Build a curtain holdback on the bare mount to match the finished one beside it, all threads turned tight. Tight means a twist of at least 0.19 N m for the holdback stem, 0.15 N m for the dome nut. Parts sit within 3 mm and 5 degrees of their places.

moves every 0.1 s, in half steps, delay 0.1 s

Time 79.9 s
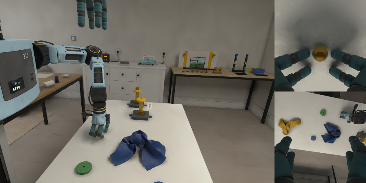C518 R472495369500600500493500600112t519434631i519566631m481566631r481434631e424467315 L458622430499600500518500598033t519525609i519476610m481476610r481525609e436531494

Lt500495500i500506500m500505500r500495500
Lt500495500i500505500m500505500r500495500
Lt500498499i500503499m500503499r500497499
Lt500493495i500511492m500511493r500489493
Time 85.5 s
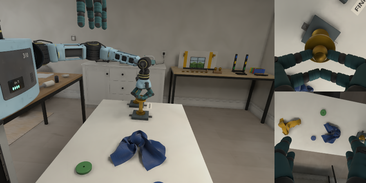C518 R472495369500600500493500600112t519434631i519566631m481566631r481434631e424467315 L511593478499600500590501543018t519517608i519482609m481494603r481506603e437524494

L474500505500662500500
L476500511500662500500
L480500516498662501500
L483500519498662501500i500516488m500502498r500498498
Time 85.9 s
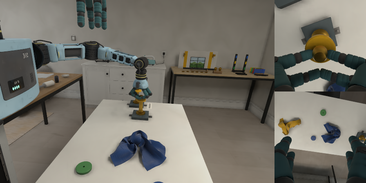C518 R471495369500600500493500600112t519434631i519566631m481566631r481434631e424467315 L507593478500600501591501458018t519517608i519482609m481494603r481506603e434524497

L487500522498662501500e487500512
L492500525500664500500
L499500525500664500500
L504500524500664500500
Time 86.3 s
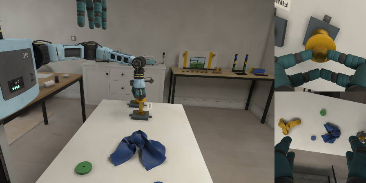C518 R471495369500600500493500600112t519434631i519566631m481566631r481434631e424467315 L504593482500600500515500401018t519517608i519482608m481494602r481506603e431524500

L508500523500662500500
L514500521500662500500
L519500516500660500500
L520500511502648499500
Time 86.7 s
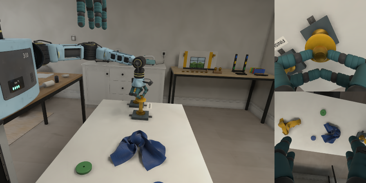C518 R472495369500600500493500600112t519434631i519566631m481566631r481434631e424467315 L505593486501600500433500425018t519517608i519482608m481494602r481506603e430525500

L519500507502630499500
L513498503502590499500
hold
hold
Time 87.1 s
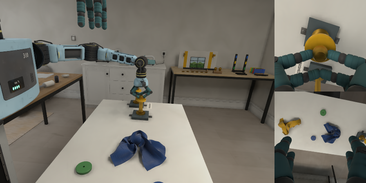C518 R472495369500600500493500600112t519434631i519566631m481566631r481434631e424467315 L508593487501600499401501483018t519517608i519482608m481494602r481506603e433526499

hold
hold
hold
L498500499501492502500t500492496i500513492m500502499
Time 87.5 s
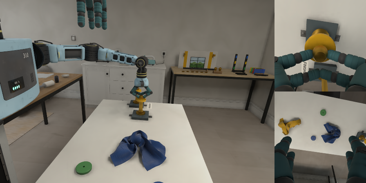C518 R472495369500600500493500600112t519434631i519566631m481566631r481434631e424467315 L509593488501600500400501497018t519517608i519482608m481494602r481506603e433527498

L496500499501482502500t500497499i500505498m500501500r500499500e503494497
L493500498500470500500t500501500i500499500m500499500r500501500
L491500498500456500500t500503500i500497500m500497500r500503500
L486500495500424500500t500505500i500495500m500495500r500505500
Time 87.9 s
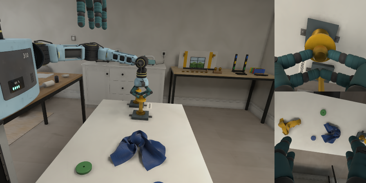C518 R472495369500600500493500600112t519434631i519566631m481566631r481434631e424467315 L508593488501600500401500488022t519519609i519481609m481493603r481507603e433526498

L483498492500388500500t500506500i500494500m500488503r500512503
L480496487500362500500i500496500m500488504r500512504
L481496483500348500500t500501500i500499500m500490505r500510505
L482498478500344500500t500499500i500501500r500506503e494494502
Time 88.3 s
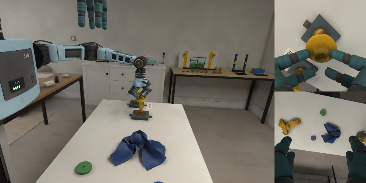C518 R472495369500600500493500600112t519434631i519566631m481566631r481434631e424467315 L506593487500600500424500435033t519525609i519475609m481482606r481518606e431525500

L487498475500340500500m500497502r500504502e498494501
L493498473500340500500t500499500m500498501e505492495
L499498473500340500500e508496492
L503496474500340500500e515494486
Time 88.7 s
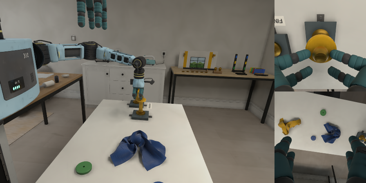C518 R472495369500600500493500600112t519434631i519566631m481566631r481434631e424467315 L504593483500600500499500400031t519523609i519476609m481478609r481522609e431525500

L510496475500340500500
L513498478500340500500
L516498481500342500500
L519498486502342499500
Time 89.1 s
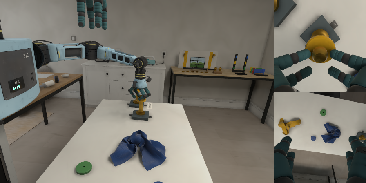C518 R472495369500600500493500600112t519434631i519566631m481566631r481434631e424467315 L506592479500600500575500434031t519523609i519476609m481477609r481523609e433524498

L523498492502340499500
L524498496502340499500
L523498502500340500500
L521496507499342498500
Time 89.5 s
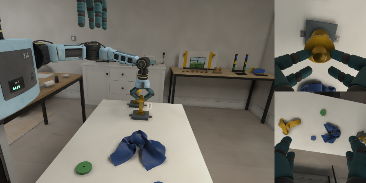C518 R472495369500600500493500600112t519434631i519566631m481566631r481434631e424467315 L509592478499600500600501503031t519523609i519476609m481477609r481523609e436524495

L518496512499342498500e516498481
L515498517502342499500e513494480
L512498520502340499500
L506498523500340500500
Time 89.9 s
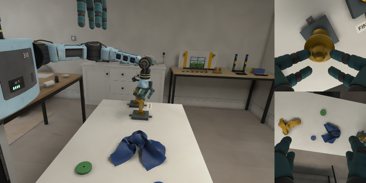C518 R472495369500600500493500600112t519434631i519566631m481566631r481434631e424466315 L513592480499600500563501578030t519523609i519476609m481477609r481523609e438524492

L501496525500340500500
L494498524500340500500
L490498524500340500500
L485498521500342500500
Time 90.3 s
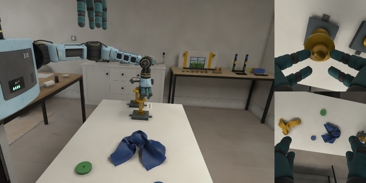C518 R472495369500600500493500600112t519434631i519566631m481566631r481434631e424467315 L514592484500600499471501596030t519523609i519477609m481477609r481523609e438524492

L481498515500350500500
L484496511500388500500
hold
hold
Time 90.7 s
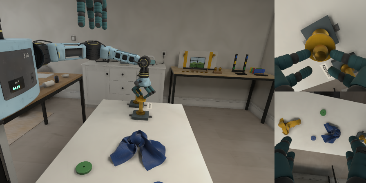C518 R472495369500600500493500600112t519434631i519566631m481566631r481434631e424467315 L511592487500600499414500551030t519523609i519477609m481477609r481523609e436523494

hold
hold
hold
Lt500495500i500505500m500505500r500495500
L498498499500504500500
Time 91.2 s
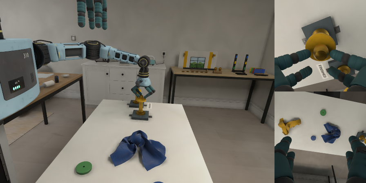C518 R472495369500600500493500600112t519434631i519566631m481566631r481434631e424467315 L511592487500600499411500545030t519523609i519477609m481477609r481523609e436523495

L499498498502508499500t500495500i500505500m500505500
L499498498502512499500t500501500i500505500m500505500r500495500
L501500496500522500500t500499500i500501500m500501500r500499500
L503500495500536500500t500493496i500510494m500508495r500492495
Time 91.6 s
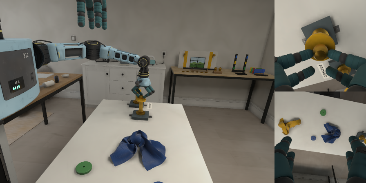C518 R472495369500600500493500600112t519434631i519566631m481566631r481434631e424467315 L511592487500600500412500548022t519520609i519481609m481483609r481517609e436523495

L506500490500574500500t500486490i500518486m500516487r500484487
L510498485500612500500t500484487i500522480m500519482r500481482
L511498478500642500500m500513489r500487489
L508496475500656500500t500484489i500523481m500508496r500491496
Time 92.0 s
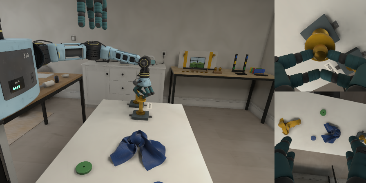C518 R472495369500600500493500600112t519434631i519566631m481566631r481434631e424467315 L512592486500600499426500567019t519518608i519483609m481494601r481507601e437524494

L503496472500662500500t500485490i500522482m500508497r500492497e510500485
L496496472500664500500m500507496r500493496e506498490
L491496474500664500500t500486491i500521483m500507495r500493495e503494495
L485496477500664500500t500487492i500519485m500506495r500494495e495496504
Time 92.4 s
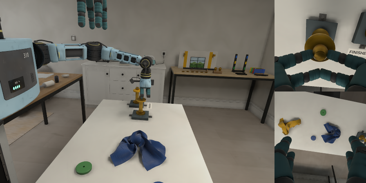C518 R472495369500600500493500600112t519434631i519566631m481566631r481434631e424466315 L514592482499600499511501599018t519517608i519483609m481495603r481505603e439524492

L482498480500662500500t500488493i500518487m500505497r500496497
L477498484500662500500t500489493i500517487m500504497
L474498488500664500500t500490494i500517488m500503498r500497498
L472498495500664500500i500516489m500502498r500498498
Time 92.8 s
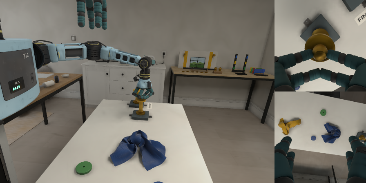C518 R472495368500600500493500600112t519434631i519566631m481566631r481434631e424467315 L512592479499600500583500555018t519517608i519482609m481494603r481506603e438523493

L471498502500664500500t500491495i500515490m500502499r500499499
L473498507500664500500m500501499
L477498513500664500500
L478498518500664500500i500514490
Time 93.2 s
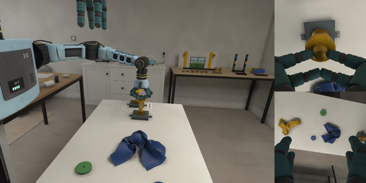C518 R472495368500600500493500600112t519434631i519566631m481566631r481434631e424467315 L508592478500600501598500481019t519517609i519482609m481494603r481506603e434524497

L483498521500664500500m500501499r500499499
L488498524500664500500t500491495e489498511
L495498526500662500500
L499498527501662502500
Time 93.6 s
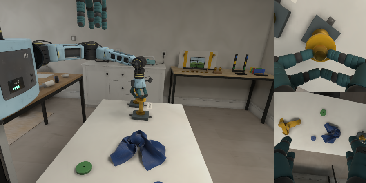C518 R471495369500600500493500600112t519434631i519566631m481566631r481434631e424467315 L504592481500600501538500407019t519517609i519482609m481493604r481507604e431524500

L505498526501664502500
L511498524500664500500
L516498520500664500500
L521498517500660500500
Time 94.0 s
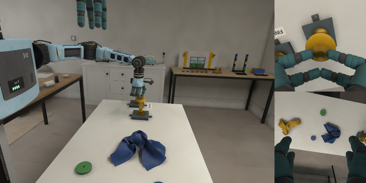C518 R471495369500600500493500600112t519434631i519566631m481566631r481434631e424467315 L504592485500600500463500407019t519517609i519482609m481493604r481507604e430525501

L522498511500648500500
L521500507500630500500
L515498502500590500500
hold
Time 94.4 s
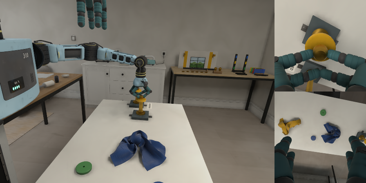C518 R472495369500600500493500600112t519434631i519566631m481566631r481434631e424467315 L508592488500600499403500474019t519517609i519482609m481493604r481507604e432526499

hold
hold
hold
hold
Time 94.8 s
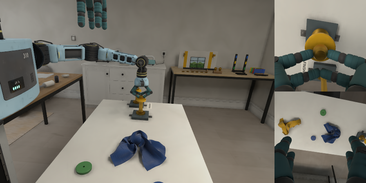C518 R472495369500600500493500600112t519434631i519566631m481566631r481434631e424467315 L509592488500600499400500496019t519518609i519482609m481493604r481507604e433526498

L499498498500490500500t500493496i500511493
L497498497500480500500t500498499i500504498m500501500r500499500
L495498497500470500500t500501500i500499500m500499500r500501500
L493500496500456500500t500503500i500497500m500497500r500503500e501494502
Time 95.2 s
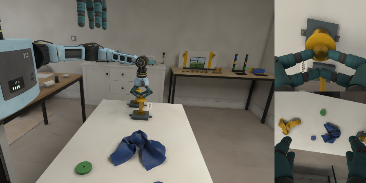C518 R472495369500600500493500600112t519434631i519566631m481566631r481434631e424467315 L509592488500600499400500493020t519518609i519482609m481493604r481507604e433526498

L486500494500422500500t500504500i500495500m500495500r500505500
L481500491500388500500t500506500i500493500m500488503r500512503
L478498487500360500500i500497500m500488504r500512504
L479498483500348500500t500500499m500490504r500510504
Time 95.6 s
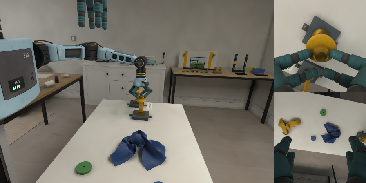C518 R472495369500600500493500600112t519434631i519566631m481566631r481434631e424467315 L507592487501600500413500451032t519524610i519476610m481485605r481515605e432525499

L483498478500342500500
Re502502501 L487498475500340500500m500497502r500503502e501492498
L493498473500340500500t500499500m500498501r500502501
L499498473500340500500
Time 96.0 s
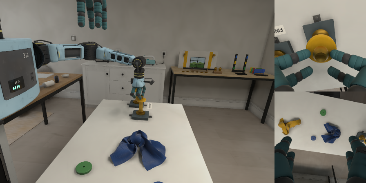C518 R472495369500600500493500600112t519434631i519566631m481566631r481434631e424467315 L505592484501600500468500405031t519524609i519476610m481478609r481522608e430525501

L503498474500340500500
L508498475500340500500
L513498478500340500500
L516498483500342500500
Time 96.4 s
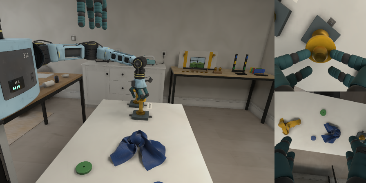C518 R472495369500600500493500600112t519434631i519566631m481566631r481434631e424467315 L505592480500600500560500420031t519523609i519476610m481477609r481523609e432524499

L521498486500342500500e522496473
L523498492500340500500e524494473
L524498496500340500500
L523498502502340499500
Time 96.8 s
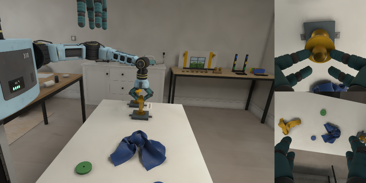C518 R472495369500600500493500600112t519434631i519566631m481566631r481434631e424467315 L508592478499600500598501483031t519523609i519476610m481477609r481523609e435524496

L521498507502342499500
L518498512502342499500
L515498517500340500500
L510498520499340498500
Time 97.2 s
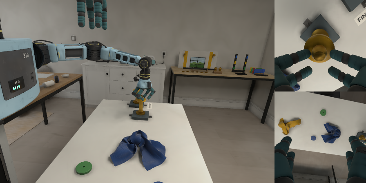C518 R472495369500600500493500600112t519434631i519566631m481566631r481434631e424467315 L512592480499600500570501571031t519523609i519476610m481477609r481523609e438524492

L506498521499340498500
L501498525502342499500
L496498524500342500500
L490498524500342500500e495492505
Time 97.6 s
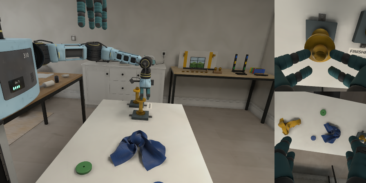C518 R472495369500600500493500600112t519434631i519566631m481566631r481434631e424467315 L514592483500600499491500600031t519523609i519476610m481477609r481523609e438524492

L485498521500340500500
L482498517500348500500
L484498511500388500500
L489498505500434500500
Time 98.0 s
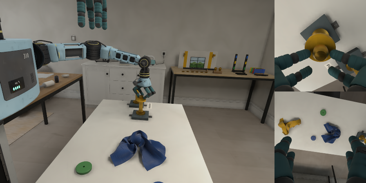C518 R472495369500600500493500600112t519434631i519566631m481566631r481434631e424467315 L512592486500600499426500567031t519523609i519476610m481477609r481523609e437523494

hold
L496498499
hold
hold
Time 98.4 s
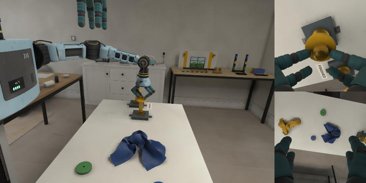C518 R472495369500600500493500600112t519434631i519566631m481566631r481434631e424467315 L511592487500600499410500544031t519523609i519476610m481477609r481523609e436523495

L498498499500502500500t500495500i500506499m500505500r500495500
L498498499500506500500
L499498498500508500500t500495500i500505500m500505500r500495500
L499498496500512500500t500501500i500505500m500505500r500495500
L501498496500522500500t500497498i500505498m500504498r500496498
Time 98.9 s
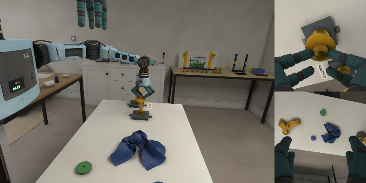C518 R472495369500600500493500600112t519434631i519566631m481566631r481434631e424467315 L511592487500600499411500545023t519520609i519481609m481481609r481519609e436523495

L503500495500538500500t500490493i500514490m500512491r500488491
L508498490502574499500t500484488i500520482m500518484r500482484
L510498485502612499500t500484487i500521480m500517485r500483485
L511496478500642500500t500483488i500523480m500511493r500489493
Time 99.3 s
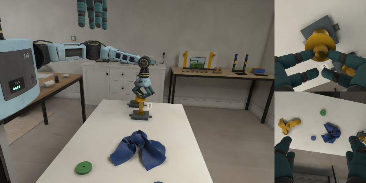C518 R472495369500600500493500600112t519434631i519566631m481566631r481434631e424467315 L512592487500600499421500561019t519518608i519483608m481493602r481507602e437523494

L508496475500656500500t500484489i500522481m500508496r500492496
L503496472500662500500t500485490i500522482
L498496471500664500500i500521482m500507495r500493495
L493496473500664500500t500486491i500520484m500506495r500494495
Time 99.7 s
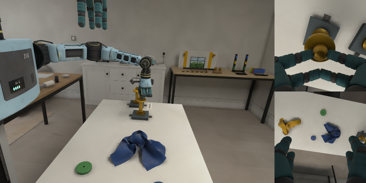C518 R472495369500600500493500600112t519434631i519566631m481566631r481434631e424467315 L514592483500600500488500599018t519517608i519483608m481495602r481505602e438524492

L487496475500664500500t500487492i500519485m500505496r500495496
L482496478500664500500t500488493i500518486m500504497r500496497e492496508
L477498484500664500500t500489493i500517487m500504498r500497498e489496513
L474498488500664500500i500517487m500503498e486496516
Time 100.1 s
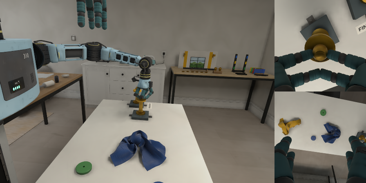C518 R472495369500600500493500600112t519434631i519566631m481566631r481434631e424467315 L513592479499600500569500572018t519517608i519483609m481495603r481505603e438525492

L472498495500664500500t500490494i500516488r500497498e486496518
L473498499500664500500i500516489m500502499r500498499
L473498507500664500500
L474498511500664500500t500491495
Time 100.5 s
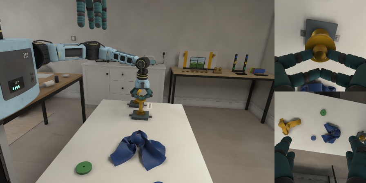C518 R472495368500600500493500600112t519434631i519566631m481566631r481434631e424467315 L509592478500600500600500504019t519517608i519482609m481494603r481506603e435524496

L478498517501664502500i500515489
L483498521501664502500i500515490m500501499r500499499
L488498524501664502500
L493498527500664500500i500514490
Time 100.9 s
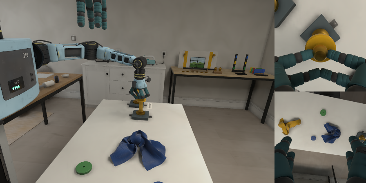C518 R471495369500600500493500600112t519434631i519566631m481566631r481434631e424467315 L505592480500600501558501418019t519517609i519482609m481494604r481506604e432524499

L499498527500664500500
L505498526500664500500t500491495e502502499
L511498524500664500500e507502496
L516498520500664500500e514502490
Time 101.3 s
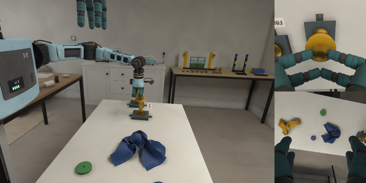C518 R471495369500600500493500600112t519434631i519566631m481566631r481434631e424467315 L504592484501600500473501404019t519517609i519482609m481494604r481507604e430525501

L521498517500662500500e519504485
L522498511500650500500e522504482
L520498505500630500500
L515498502500590500500
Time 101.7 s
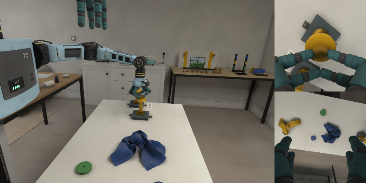C518 R472495369500600500493500600112t519434631i519566631m481566631r481434631e424467315 L507592487501600500409500459019t519518609i519482609m481494604r481507604e432525499

hold
hold
hold
hold
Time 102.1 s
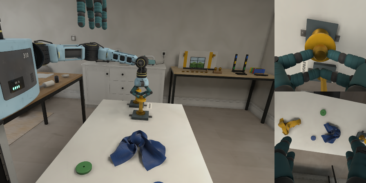C518 R472495369500600500493500600112t519434631i519566631m481566631r481434631e424467315 L509592488500600499400500496019t519518609i519482609m481494604r481507604e433526498

hold
L499496496500490500500t500493496i500511493m500501499r500499499
L497498497500480500500t500498499i500504498r500499500
L495498497500470500500t500501500i500499500m500499500r500501500
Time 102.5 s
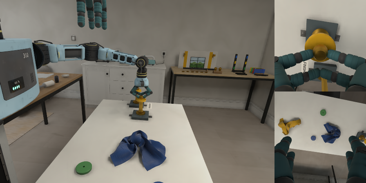C518 R472495369500600500493500600112t519434631i519566631m481566631r481434631e424467315 L509592488500600499400500497019t519518609i519482609m481494604r481507604e433526498

L493498496500456500500t500503500i500497500m500497500r500503500
L486498494500422500500t500504499i500495499m500495500r500505500
L481498491500386500500t500506500i500493500m500488503r500512503
L478498487500360500500i500497500m500488504r500512504
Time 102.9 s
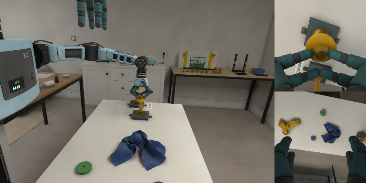C518 R472495369500600500493500600112t519434631i519566631m481566631r481434631e424467315 L508592487501600499403500475026t519522609i519480609m481491604r481509604e432526499

L479498483500348500500t500501500m500490504r500510504
Re502502501 L482498478500342500500t500498500i500501500e497492503
L487498475500340500500m500497502
L493498473500340500500m500498501r500502501
